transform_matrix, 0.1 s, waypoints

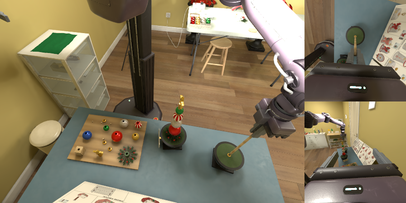R 528 -53 552, -17 98 -7, 98 17 10, 110. L 144 787 301, 0 -1 -100, 81 58 0, 8. Base. Camera 560 669 765, -49 -40 -78, -65 76 1
right matrix: -0.108 0.980 -0.168 0.528 0.054 0.175 0.983 -0.053 0.993 0.097 -0.071 0.552; gripper: 0.110
left matrix: -0.582 0.813 0.001 0.144 0.813 0.582 -0.008 0.787 -0.007 -0.004 -1.000 0.301; gripper: 0.008
base: 0.000 0.000 0.000

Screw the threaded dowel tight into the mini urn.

right matrix: -0.108 0.980 -0.168 0.529 0.053 0.175 0.983 -0.052 0.993 0.098 -0.070 0.552
left matrix: 0.260 0.966 -0.003 0.144 0.966 -0.260 -0.002 0.787 -0.003 -0.002 -1.000 0.301; gripper: 0.007
base: 0.000 0.000 -0.001
